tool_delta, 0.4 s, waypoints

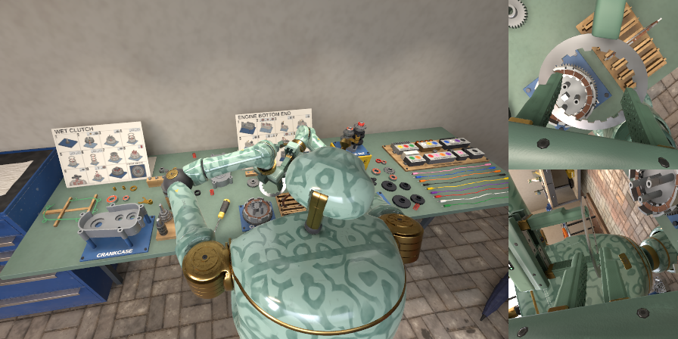R 107 644 708, -55 35 -76, 21 94 28, 16. L 68 658 655, 20 94 28, 76 3 -65, 65. Base. Camera 865, 0 67 75, 100 1 0

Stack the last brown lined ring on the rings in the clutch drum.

R487508477481493488500 L488494512495493514513
